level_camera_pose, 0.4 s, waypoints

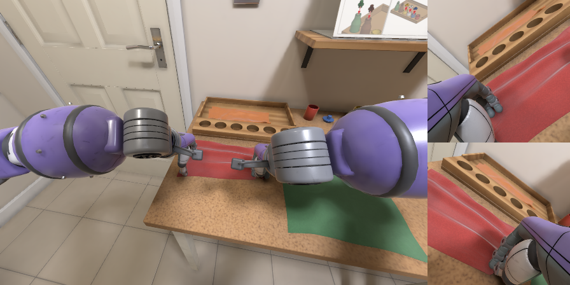R 120 347 251, 0 100 1, 17 -1 99, 0, tips 15 50 120, 23 52 125, 4 56 125, -12 49 122. L -76 347 293, 0 100 1, -17 1 -99, 51, tips 15 -14 124, 21 -80 125, 4 -80 125, -13 -80 122. Base. Head 8 42. Camera 362, 0 67 74, 100 0 0
R530587313500600501517499599000t500500500i500500500m500500500r500500500 L481587323500600501483501401051t500500500i500500500m500500500r500500500 B500500500 E500500

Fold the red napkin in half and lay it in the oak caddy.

R530588313500600501517499599000t504519490i497485493m501490495 L481587323500600501483501401034t501487499i500508500m500504499r500507500
